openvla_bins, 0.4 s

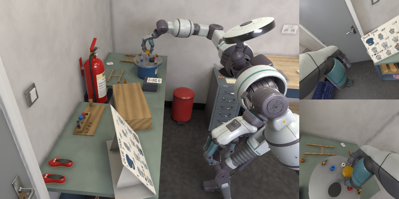R -14 -414 1987, -3 83 56, -75 -39 54, 40, tips 21 27 153, 34 87 155, 9 87 154. L 245 198 833, -3 83 56, 94 -16 29, 40, tips 21 -27 153, 30 -88 155, 6 -88 154. Base. Camera 1006, 3 -83 -56

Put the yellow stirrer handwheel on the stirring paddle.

128 131 130 128 128 128 53 128 128 128 128 128 128 128 128 128 128 128 128 128 128 128 87 128 128 128 128 128 128 128 128 128 128 128 128
